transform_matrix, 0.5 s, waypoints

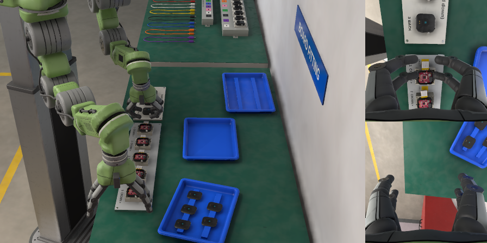R 465 -519 988, 0 0 -100, 87 49 0, 126, tips 18 -74 147, 18 74 147, -18 74 147, -18 -74 147. L 254 73 856, -5 24 -97, 94 33 4, 29, tips 18 23 130, 18 -22 131, -18 -22 131, -18 23 131. Base. Camera 973 -1352 1883, -31 77 -55, 93 37 0
right matrix: -0.486 0.874 -0.004 0.465 0.874 0.486 -0.001 -0.519 0.001 -0.004 -1.000 0.988; gripper: 0.126; thumb: 0.018 -0.074 0.147; index: 0.018 0.074 0.147; middle: -0.018 0.074 0.147; ring: -0.018 -0.074 0.147
left matrix: -0.329 0.943 -0.045 0.254 0.912 0.330 0.244 0.073 0.245 0.039 -0.969 0.856; gripper: 0.029; thumb: 0.018 0.023 0.130; index: 0.018 -0.022 0.131; middle: -0.018 -0.022 0.131; ring: -0.018 0.023 0.131
base: 0.000 0.000 0.000

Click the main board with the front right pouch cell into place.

left matrix: -0.336 0.942 -0.013 0.274 0.940 0.336 0.058 0.038 0.059 0.007 -0.998 0.875; thumb: 0.018 0.022 0.131; index: 0.018 -0.023 0.131; middle: -0.018 -0.023 0.131
